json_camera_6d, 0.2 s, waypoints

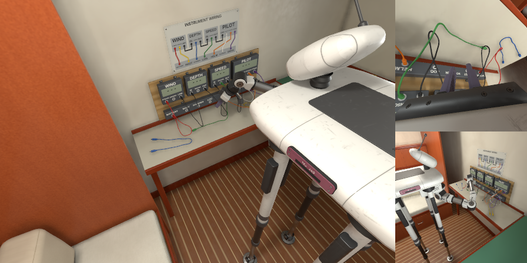R 125 -166 1239, -42 46 78, -43 65 -62, 25. Base. Camera 1705, -11 -72 -68
{"arm": {"position": [0.125, -0.166, 1.239], "rotation": [0.795, 0.601, 0.075, -0.434, 0.652, -0.622], "gripper": 0.025}, "base": [0.000, 0.000, 0.000]}

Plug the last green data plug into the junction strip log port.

{"arm": {"position": [0.077, -0.073, 1.243], "rotation": [0.854, 0.438, 0.282, -0.113, 0.685, -0.720], "gripper": 0.025}, "base": [0.000, 0.000, 0.000]}
